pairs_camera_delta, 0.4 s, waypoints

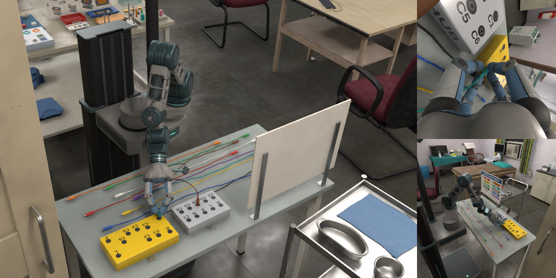R -172 243 1729, 4 97 -23, -64 -15 -75, 14, tips 0 -20 158, 15 0 158, 0 13 158, -22 0 157. Base. Camera 1289, 5 -80 -60

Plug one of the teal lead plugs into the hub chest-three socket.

position x=+0 y=-13 z=-1 rotation rx=+0.1 ry=+0.0 rz=+0.0 grip=-14 thumb thumb_x=+0 thumb_y=+6 thumb_z=-3 index index_x=-11 index_y=+0 index_z=-5 middle middle_x=+0 middle_y=-9 middle_z=-5 ring ring_x=+9 ring_y=+0 ring_z=-4 | base forward=+0 left=+0 turn_left=+0.0
